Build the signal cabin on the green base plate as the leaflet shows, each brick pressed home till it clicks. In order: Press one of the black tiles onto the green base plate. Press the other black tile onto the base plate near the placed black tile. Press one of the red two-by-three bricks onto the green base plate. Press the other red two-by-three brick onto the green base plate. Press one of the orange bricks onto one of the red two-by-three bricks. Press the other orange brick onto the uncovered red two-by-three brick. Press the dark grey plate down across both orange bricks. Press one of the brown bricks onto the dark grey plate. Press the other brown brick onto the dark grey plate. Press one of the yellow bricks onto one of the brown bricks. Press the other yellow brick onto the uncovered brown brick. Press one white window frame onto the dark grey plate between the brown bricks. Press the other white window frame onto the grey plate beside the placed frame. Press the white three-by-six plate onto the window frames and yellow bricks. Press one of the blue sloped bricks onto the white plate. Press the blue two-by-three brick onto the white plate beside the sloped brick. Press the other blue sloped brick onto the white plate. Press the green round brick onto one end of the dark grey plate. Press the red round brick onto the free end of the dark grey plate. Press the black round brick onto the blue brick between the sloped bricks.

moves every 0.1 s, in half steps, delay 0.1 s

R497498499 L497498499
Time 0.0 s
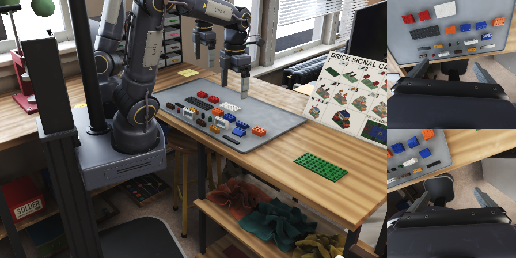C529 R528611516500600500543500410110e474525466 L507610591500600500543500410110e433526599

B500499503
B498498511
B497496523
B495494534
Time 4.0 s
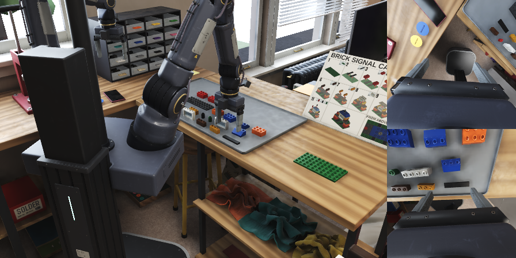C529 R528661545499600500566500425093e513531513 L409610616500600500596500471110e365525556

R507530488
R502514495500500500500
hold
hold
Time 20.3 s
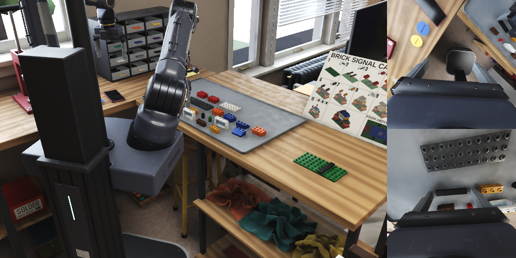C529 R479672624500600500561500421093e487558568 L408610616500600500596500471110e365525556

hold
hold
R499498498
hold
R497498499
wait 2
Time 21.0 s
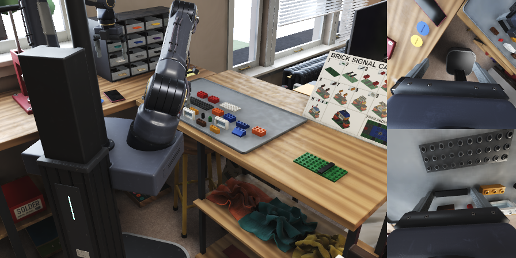C529 R479673624500600500561500421093e487559568 L408610616500600500596500471110e365525556

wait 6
R499498498500500500460
R499498498500500500460
R499498498500500500460
R501498497500500500460
R501498497500500500490
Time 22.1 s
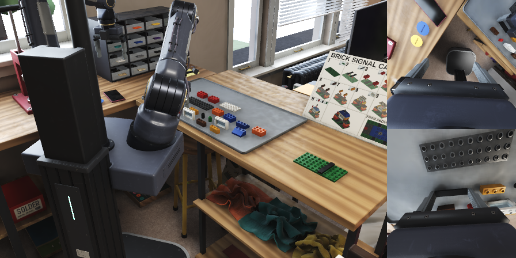C529 R479673624500600500561500421079e487559568 L408610616500600500596500471110e365525556

R502498499500500500490
R500492500500500500490
R499482498
R508464489
R526448470502502499500
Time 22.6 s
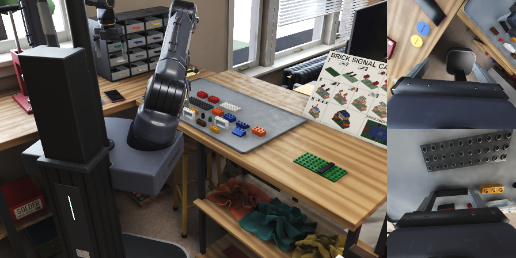C529 R479670624500600500561499421079e488556567 L408610616500600500596500471110e365525556

R547444451500508500500
R565450431500516500500
R576462422498524501500
R578472418500530500500
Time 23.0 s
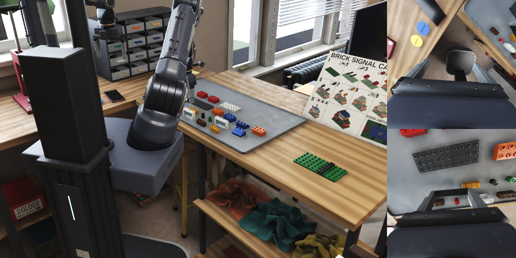C529 R489660613500600500555500416079e494545555 L408610616500600500596500471110e365525556

R580480417500532500500
R579484415500534500500
R581486415500534500500
R579490415500534500500
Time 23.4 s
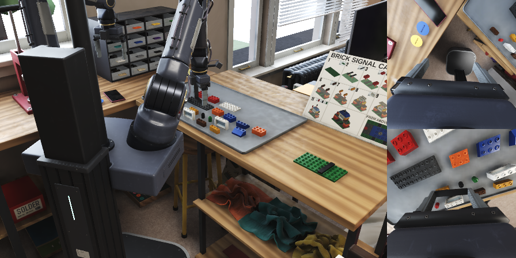C529 R506656596500600501534501406079e501537542 L408610616500600500596500471110e365525556

R581492415498534501500
R580494417498534501500
R580496417500534500500
R577498416499534498500
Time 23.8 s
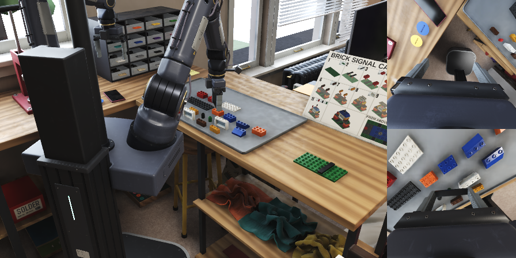C529 R523655579499600500510500400079e507534531 L408610616500600500596500471110e365525556

R577500416499534498500
R580500417500534500500
R580502417500534500500
R580502417500532500500
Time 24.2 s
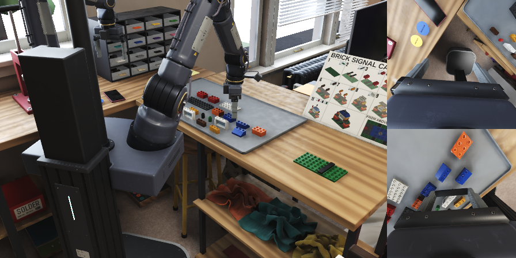C529 R537655563500600500488500401079e511533525 L408610616500600500596500471110e365525556

R579504415499534498500
R579504415499534498500
R578506418500534500500
R578508418500534500500
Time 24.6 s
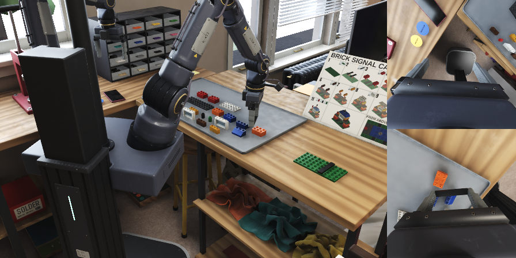C529 R556656544500600500461500408079e518535517 L409610616500600500596500471110e365525556

R578510418500532500500
R578510418499532498500
R579512415499534498500
R576516419500534500500
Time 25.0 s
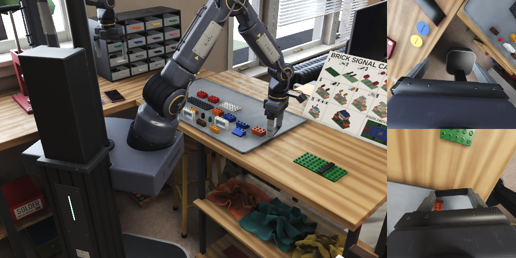C529 R571658529500600500443500418079e524538515 L409610616500600500596500471110e365525556

R576518419500532500500
R576522419500526500500
R570524424499520498500e550546476
R560528436501510497500e546546476
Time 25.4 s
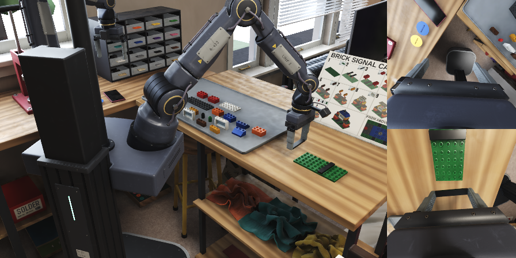C529 R589663510499600500424499434079e536549512 L409610616500600500596500471110e365525556

R544528452501504497500e536540483
R526526472
R511518486
hold
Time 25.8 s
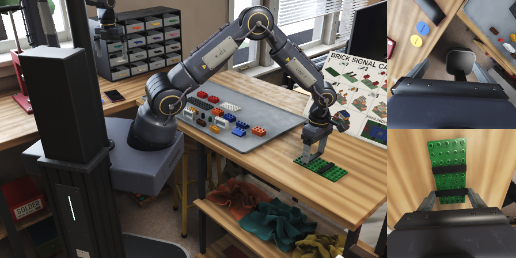C529 R598669501500600500422500437079e542556509 L409610616500600500596500471110e365525556

R497500499500500500500
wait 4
R498496501
hold
hold
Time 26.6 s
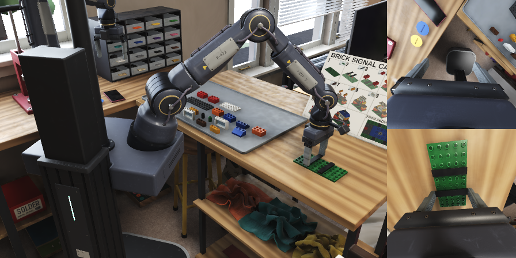C529 R598669501500600500422500437079e542556509 L409610616500600500596500471110e365525556

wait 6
R497502499
R497506499498502501500
R499506498
R499504498
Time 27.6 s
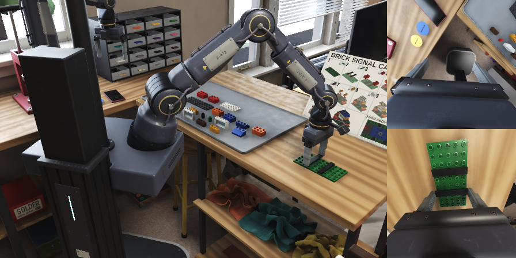C529 R598670501499600499422499438079e543557510 L409610616500600500596500471110e365525556

hold
R497502499
R497502499
R497502499
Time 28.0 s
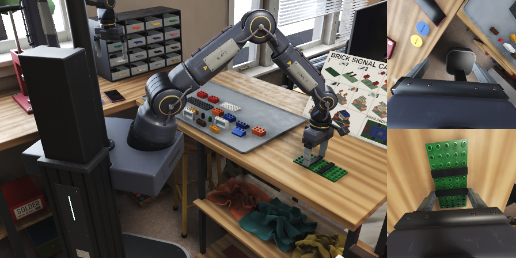C529 R598671501499600499422499438079e543557510 L409610616500600500596500471110e365525556

R497502499
hold
R497502499
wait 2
R497510499
R497516499
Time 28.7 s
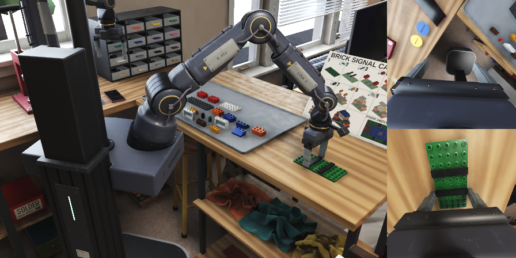C529 R598672501500600499422499438079e543557510 L409610616500600500596500471110e365525556

R497520499
R497520499
R497522499
R497520499
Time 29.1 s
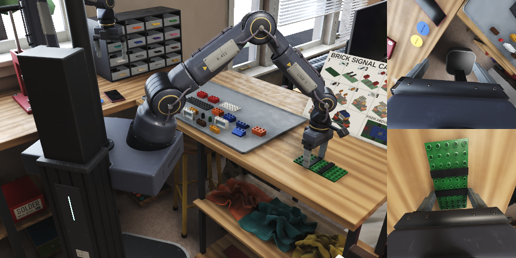C529 R598672501500600499422499438079e544558510 L408610616500600500596500471110e365525556

R497510499500500500500
R497500499
R497498499
hold
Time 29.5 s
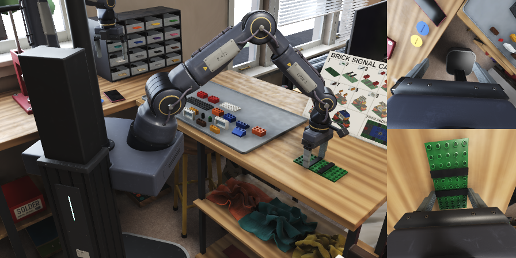C529 R598672501500600499422499438079e543558510 L409610616500600500596500471110e365525556

hold
hold
R497498499500500500510
hold
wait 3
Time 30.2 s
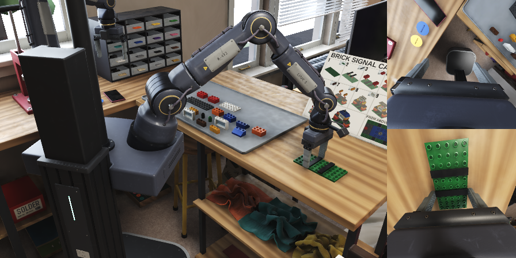C529 R598672501500600499422499438086e543558510 L409610616500600500596500471110e365525556

hold
R497496499
R496486502
R493474508
R482460527500496500500
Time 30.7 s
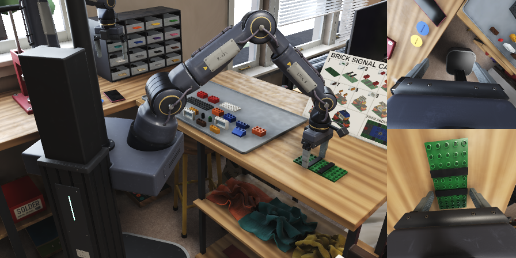C529 R597671502500600499422499438089e543557510 L409610616500600500596500471110e365525556

R468452549500492500500
R454454571500482500500
R446462586500472500500
R442472592500466500500
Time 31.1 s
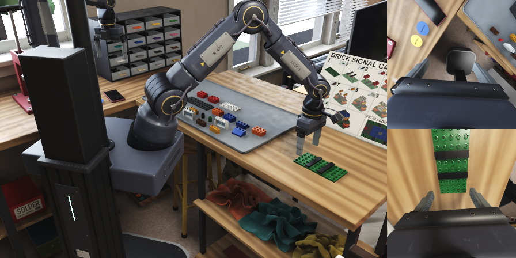C529 R592663511500600499426499433089e536549513 L409610616500600500596500471110e365525556

R443478594500464500500
R442484592500462500500
R441486595500462500500
R441488595503462501500
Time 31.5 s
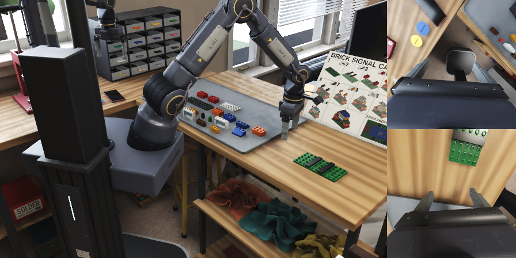C529 R579658533500600499449499414089e526541519 L409610616500600500596500471110e365525556

R442490592503462501500
R442494592500462500500
R441496595500462500500
R440498597500462500500
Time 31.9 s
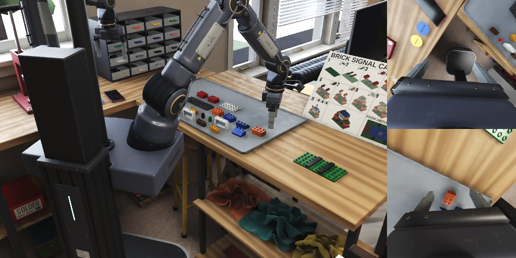C529 R567657553500600500474500403089e522540525 L409610616500600500596500471110e365525556

R441498595500460500500
R441498595500460500500
R442500592500462500500
R443502594503462501500
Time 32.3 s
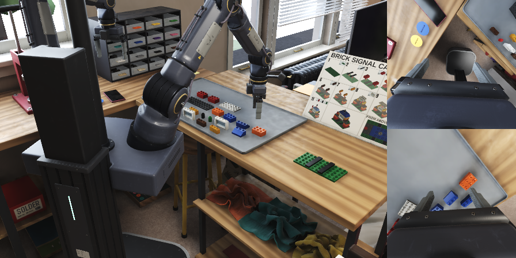C529 R555657573500600499502499400089e518542534 L409610616500600500596500471110e365525556

R441502595501462502500
R441504595500462500500
R443504594502462499500
R442506592502462499500
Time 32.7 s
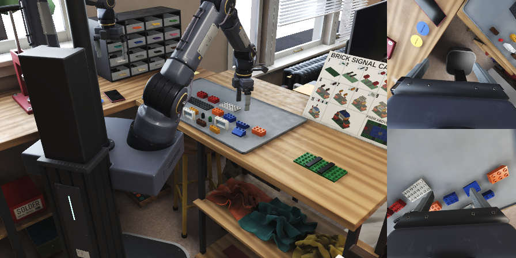C529 R545657591500600499526499403089e516545541 L409610616500600500596500471110e365525556

R442506592500462500500
R442508592500462500500
R445510593500464500500
R441512595501468502500
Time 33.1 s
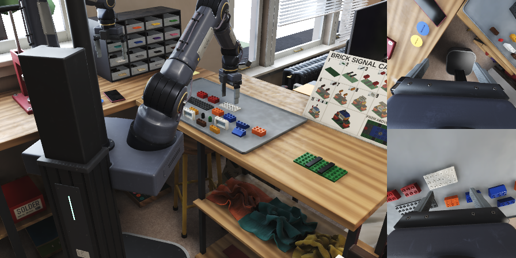C529 R533659610500600500552499414089e512552552 L408610616500600500596500471110e365525556

R445514589502474499500
R449516580502482499500
R460516566502492499500
R472516544
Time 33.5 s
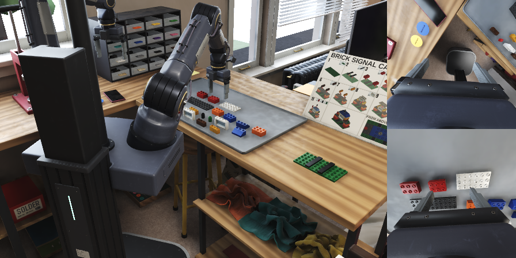C529 R521663631500600500568499426089e505565566 L408610616500600500596500471110e365525556

R483514526
R492508511
hold
hold
